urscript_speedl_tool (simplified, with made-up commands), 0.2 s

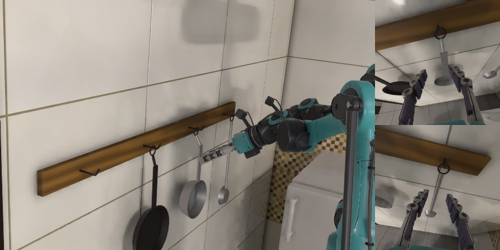R 230 447 1570, -75 50 43, 50 0 87, 48. L 103 454 1331, -72 55 43, 51 0 86, 58. Camera 1949, 2 26 96, 100 -8 0

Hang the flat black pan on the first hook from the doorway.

right: speedl(in_tool([0.001, -0.002, 0.002, 0.00, 0.00, 0.00]), a=5)
right: rq_move(149)
left: speedl(in_tool([0.005, -0.217, 0.002, -0.01, 0.06, 0.00]), a=5)
left: rq_move(127)
